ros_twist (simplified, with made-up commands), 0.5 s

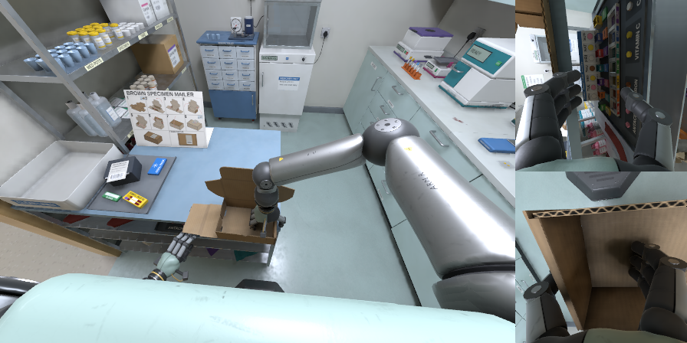R 397 -12 863, 0 -6 -100, 3 100 -6, 89, tips 0 -54 145, 23 52 146, 0 52 146, -23 51 146. L 320 315 782, 88 -32 -35, -33 12 -94, 60, tips 0 40 145, 23 -38 147, 0 -38 147, -23 -38 147. Base. Head 5 52. Camera 126 7 1549, 62 5 -78, 8 -100 0

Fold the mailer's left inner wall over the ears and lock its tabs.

right_twist: {linear: {x: 0.000, y: 0.000, z: 0.000}, angular: {x: 0.00, y: 0.00, z: 0.00}}
right_gripper: {position: 0.091}
right_thumb: {thumb_x: 0.000, thumb_y: 0.000, thumb_z: 0.000}
right_index: {index_x: 0.000, index_y: 0.005, index_z: 0.001}
right_middle: {middle_x: 0.000, middle_y: 0.003, middle_z: 0.001}
right_ring: {ring_x: 0.000, ring_y: 0.003, ring_z: 0.001}
left_twist: {linear: {x: 0.032, y: -0.006, z: 0.088}, angular: {x: -0.02, y: -0.04, z: -0.31}}
left_gripper: {position: 0.061}
left_thumb: {thumb_x: 0.000, thumb_y: 0.000, thumb_z: 0.000}
left_index: {index_x: 0.000, index_y: 0.000, index_z: 0.000}
left_middle: {middle_x: 0.000, middle_y: 0.000, middle_z: 0.000}
left_ring: {ring_x: 0.000, ring_y: 0.000, ring_z: 0.000}
cmd_vel: {linear: {x: 0.000, y: 0.000}, angular: {z: 0.000}}
head: {pan: 0.00, tilt: 0.00}
